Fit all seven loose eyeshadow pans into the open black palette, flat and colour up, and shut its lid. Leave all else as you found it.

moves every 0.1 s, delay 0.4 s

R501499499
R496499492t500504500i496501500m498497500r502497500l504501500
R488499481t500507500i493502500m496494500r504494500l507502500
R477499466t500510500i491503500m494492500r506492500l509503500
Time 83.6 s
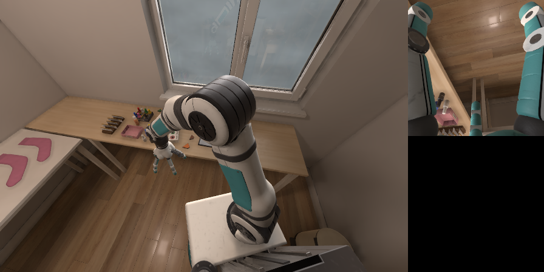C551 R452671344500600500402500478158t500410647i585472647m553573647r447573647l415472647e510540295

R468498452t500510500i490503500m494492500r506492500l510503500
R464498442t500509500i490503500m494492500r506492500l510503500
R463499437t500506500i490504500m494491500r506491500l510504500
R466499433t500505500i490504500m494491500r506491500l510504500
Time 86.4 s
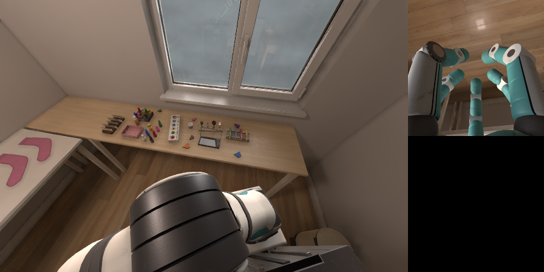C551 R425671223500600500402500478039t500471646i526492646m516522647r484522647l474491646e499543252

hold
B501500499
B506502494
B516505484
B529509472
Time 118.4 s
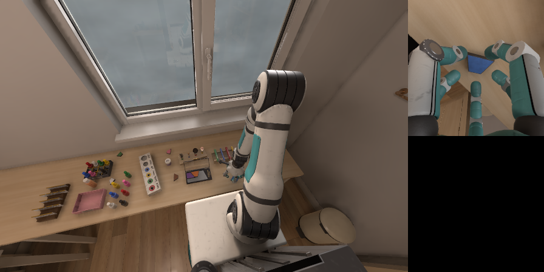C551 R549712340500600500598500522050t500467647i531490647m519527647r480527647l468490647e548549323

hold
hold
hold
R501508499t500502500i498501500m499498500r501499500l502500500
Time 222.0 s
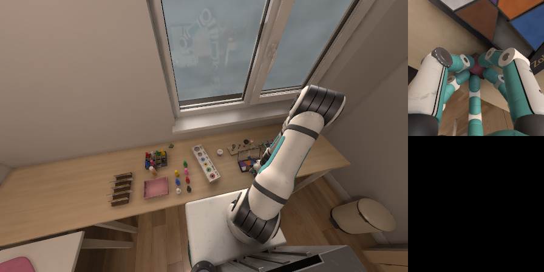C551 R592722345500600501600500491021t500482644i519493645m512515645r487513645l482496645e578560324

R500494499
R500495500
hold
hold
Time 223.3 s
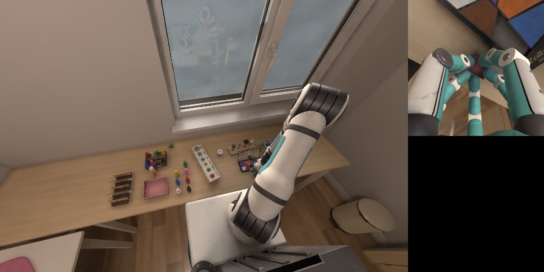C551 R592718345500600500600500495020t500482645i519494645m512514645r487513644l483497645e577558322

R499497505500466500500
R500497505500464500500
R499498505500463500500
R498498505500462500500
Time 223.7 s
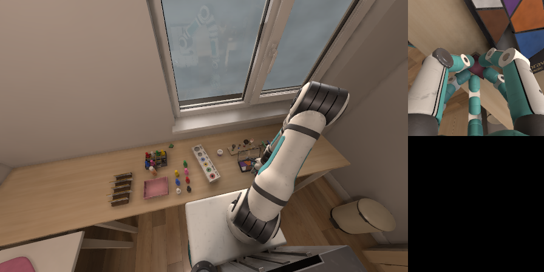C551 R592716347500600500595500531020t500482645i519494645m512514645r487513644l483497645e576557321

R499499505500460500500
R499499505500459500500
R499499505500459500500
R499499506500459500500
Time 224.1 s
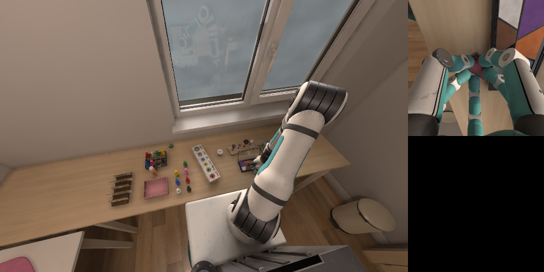C551 R592716349500600500566500575020t500482645i519494645m512514645r487513644l483497645e575556321

R499499506500458500500
R499499505500458500500
R499499505500459500500
R499499505500460500500
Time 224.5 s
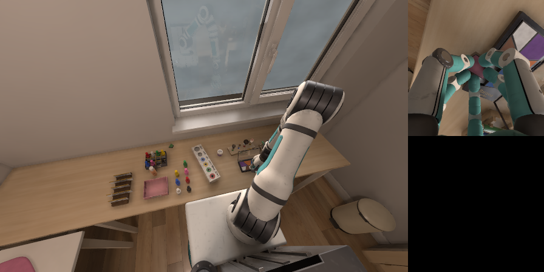C551 R591715352500600500512500599020t500482645i519494645m512514645r487513644l483497645e574557322

R499499505500461500500
R499499505500463500500
R499499505501464500500
R499500505501466500500
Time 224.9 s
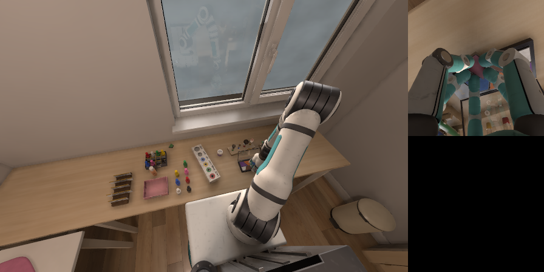C551 R591715354500600500453500588020t500482645i519494645m512514645r487513644l483497645e573557323

R499500505500469500500
R499499505500472500500
R499499504500477500500
R499499502500484500500
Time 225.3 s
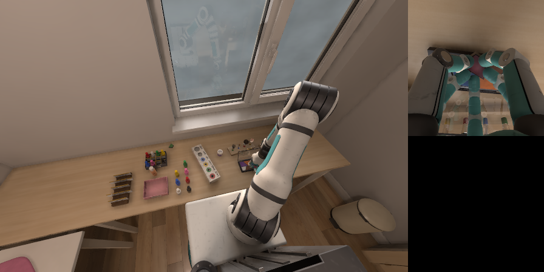C551 R591715357500600500414500552020t500482645i519494645m512514645r487513644l483497645e573558324

R500500501500490500500
R500500501500494500500
hold
hold
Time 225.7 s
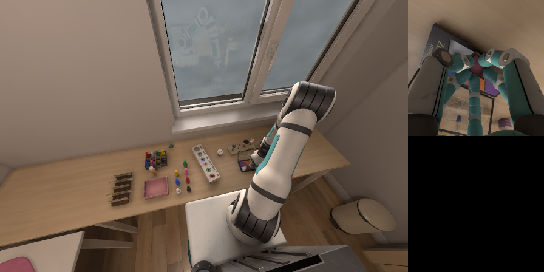C551 R590715359500600500401500516020t500482645i519494645m512514645r487513644l483497645e572558325

hold
R500501499499500497500
R500504499497500495500
R500505500
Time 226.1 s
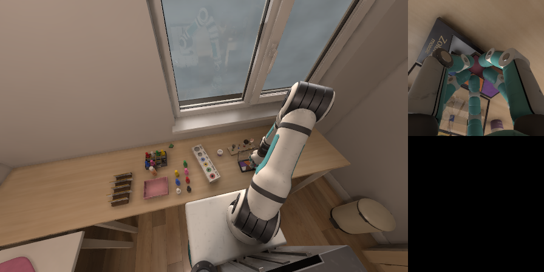C551 R590716360500600500400500509020t500482645i519494645m512514645r487513644l483497645e572559326

R500504500499500499500
R499502499
R498501500
hold
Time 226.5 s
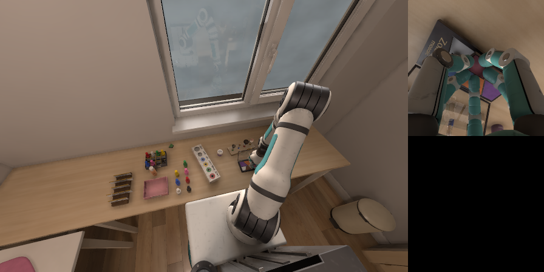C551 R590717360504600497400504509020t500482645i519494645m512514645r487513644l483497645e571560327

R499499501
R498499501
R498499501
R498499500
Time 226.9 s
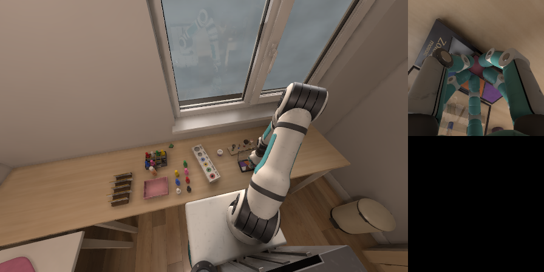C551 R590718360504600497400504508020t500482645i519494645m512514645r487513644l483497645e571561328

R499499500
R499499500
R500500500
R500501499
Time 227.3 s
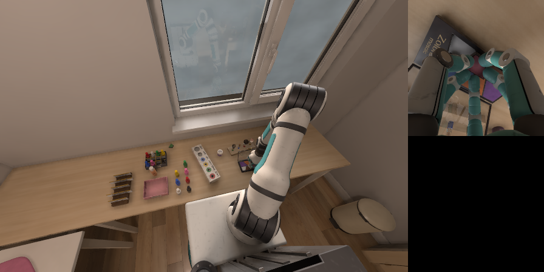C551 R589718361504600497400504509020t500482645i519494645m512514645r487513644l483497645e570561329

R500502499
R500502499
R500502499
R499501499
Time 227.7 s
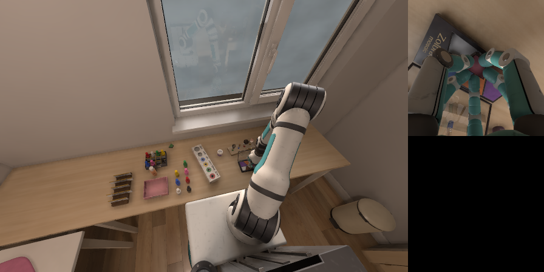C551 R589718361504600497400504509020t500482645i519494645m512514645r487513644l483497645e570561329

R498500499
hold
hold
hold
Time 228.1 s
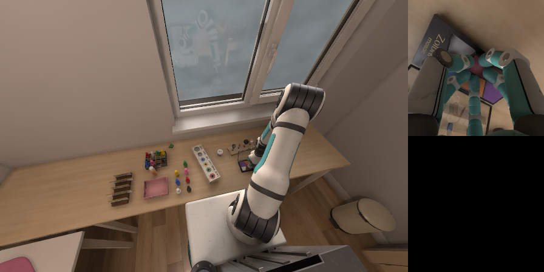C551 R589719361504600497400504509020t500482645i519494645m512514645r487513644l483497645e570562330

Rt500504498i492503496m495495496r506497497l507500496
Rt500500499i497501499m498499499r503501500l502498499
Rt500495501i502499501m501504501r500506502l496496501
Rt500494501i504499501m502506501r498507502l494496501
Rt500494502i505499501m503506502r497507502l493496502
Rt500497501i503499501r497505502l496498501
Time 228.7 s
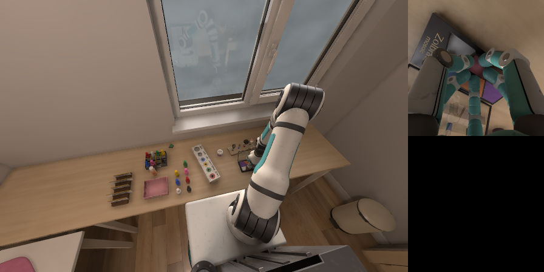C551 R589720361504600497400504509020t500482645i519494645m512514645r487513644l483497645e570562330

R500498498t500498500i502499500m502503501r497505502l497499501
R500494498t500499500r497505502
R500490499t500498500i502499500m502503500r497506501l497499500
R500485499r499502500
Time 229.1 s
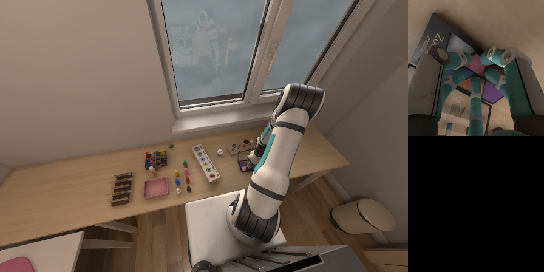C551 R589719361504600497400504509030t500476646i523493647m513519646r487518646l478493646e570562330

R499487499m501501500r500499499
R500493499i501500500
R500498500
hold
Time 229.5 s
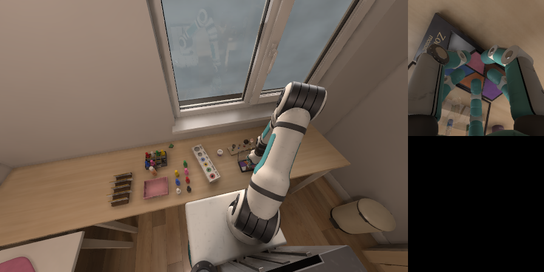C551 R589717361504600497400504509038t500474647i524492647m515521647r484524647l475492647e570560328

hold
R494488498500501500500t500504500i496501500m498497500r502497500l503501500
R486476498501503500500t500507500i493502500m496494500r504495500l506502500
R470469498502509499500t500510500i490503500m494492500r506492500l509503500
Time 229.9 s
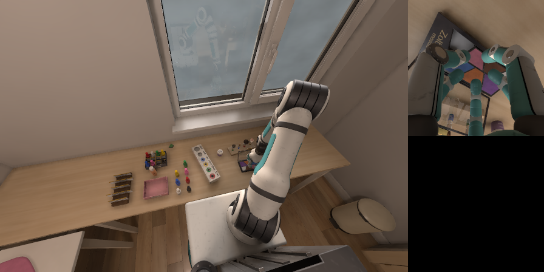C551 R589714361504600497400504508038t500473647i525492647m516522647r484522647l474491646e569558327

R455471498503515499500t500505500i495502500m494491500r507491500l511504500
R443480499504520500500t500505500i494502500m496495500r503496500l505502500
R437490500505523500500t500504500i495502500m497496500r503496500l505502500
R437497501506524500500t500504499i495502498m497496498r502497498l504501498
